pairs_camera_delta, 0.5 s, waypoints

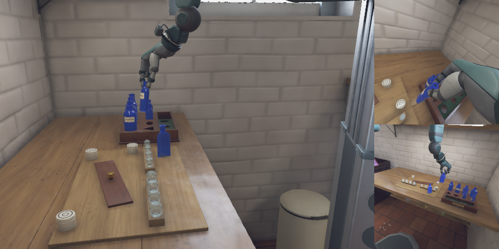R -131 -131 972, -23 97 6, -66 -20 73, 5, tips 15 32 125, 15 61 126, 7 44 72. Camera 1159, 0 -96 -28

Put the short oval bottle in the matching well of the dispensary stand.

position x=+3 y=-18 z=+115 rotation rx=-7.4 ry=+20.5 rz=+20.8 grip=-3 thumb thumb_x=+0 thumb_y=+2 thumb_z=-1 index index_x=+1 index_y=-2 index_z=+0 middle middle_x=+0 middle_y=+0 middle_z=+0
